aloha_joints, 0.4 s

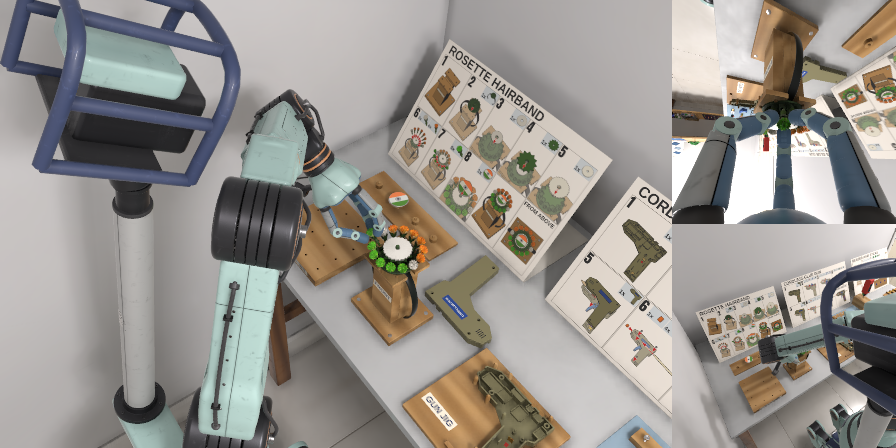R joints -51 4 106 -45 86 70, 347 167 1009, 29 -57 -76, 94 2 34, 14, tips 0 -15 146, 13 7 146, -13 7 146. Torso joints 121. Base. Camera -145 -451 1959, 36 53 -76, 83 -56 0
[-0.890, 0.061, 1.845, -0.790, 1.498, 1.217, 0.10, 0.000, -0.015, 0.146, 0.013, 0.007, 0.146, -0.013, 0.007, 0.146, 0.121, 0.000, 0.000, 0.000]

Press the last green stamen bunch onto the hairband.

[-0.879, 0.060, 1.872, -0.804, 1.475, 1.228, 0.00, 0.000, -0.014, 0.145, 0.011, 0.006, 0.145, -0.010, 0.006, 0.145, 0.121, 0.000, 0.000, 0.000]
